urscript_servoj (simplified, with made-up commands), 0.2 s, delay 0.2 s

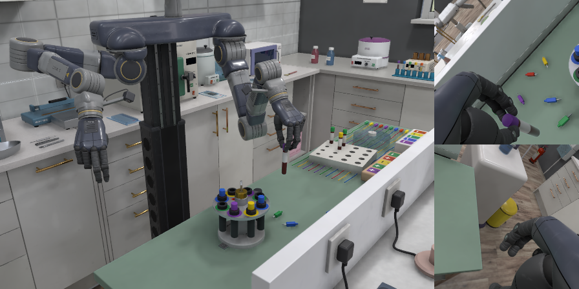R joints 106 101 -94 119 72 -52 46, 379 -440 245, 0 0 -100, 92 -39 0, 45, tips 15 17 124, 24 77 125, 7 77 126, -10 40 66, -21 39 60. L joints -9 35 -11 106 -2 -105 13, 509 85 223, 0 0 -100, -100 9 0, 10, tips 15 -35 124, 24 -60 125, 7 -60 125, -10 -42 56, -22 -41 52. Torso joints 703. Base. Camera 1278 -729 677, -75 54 -38, 59 80 -2
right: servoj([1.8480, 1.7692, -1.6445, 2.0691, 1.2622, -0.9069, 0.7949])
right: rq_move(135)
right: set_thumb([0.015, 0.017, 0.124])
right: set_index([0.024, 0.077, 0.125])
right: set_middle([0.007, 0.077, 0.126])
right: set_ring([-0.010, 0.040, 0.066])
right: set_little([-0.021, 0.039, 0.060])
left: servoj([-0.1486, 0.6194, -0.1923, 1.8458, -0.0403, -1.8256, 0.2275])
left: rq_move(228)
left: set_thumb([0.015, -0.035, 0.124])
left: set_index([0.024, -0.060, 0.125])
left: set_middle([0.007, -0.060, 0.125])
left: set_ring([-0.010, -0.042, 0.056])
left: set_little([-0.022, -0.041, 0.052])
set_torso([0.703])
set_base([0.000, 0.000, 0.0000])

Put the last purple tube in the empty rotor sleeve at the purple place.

right: servoj([1.8480, 1.7695, -1.6440, 2.0700, 1.2625, -0.9073, 0.7956])
right: rq_move(134)
left: servoj([-0.3649, 0.7538, -0.2660, 1.6789, -0.1281, -1.8356, 0.4530])
left: rq_move(255)
left: set_thumb([0.017, -0.044, 0.121])
left: set_index([0.023, -0.056, 0.124])
left: set_middle([0.007, -0.055, 0.123])
left: set_ring([-0.011, -0.043, 0.056])
left: set_little([-0.021, -0.041, 0.052])
